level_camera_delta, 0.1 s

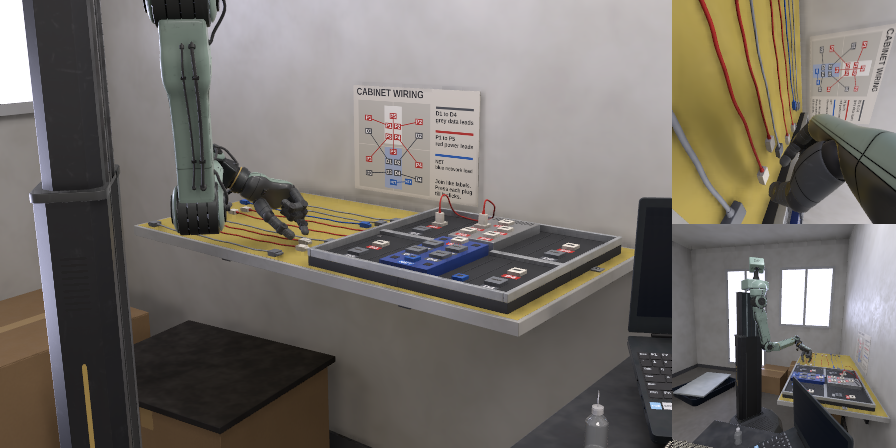R -104 486 1876, 58 66 -49, 65 0 76, 15, tips 20 32 149, 21 80 150, 8 52 90, -13 48 79. Base. Camera 531, -1 24 97, 100 2 0

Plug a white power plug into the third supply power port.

R506505494500500500499t500500500i500500500m500500500r500500500 B500500500
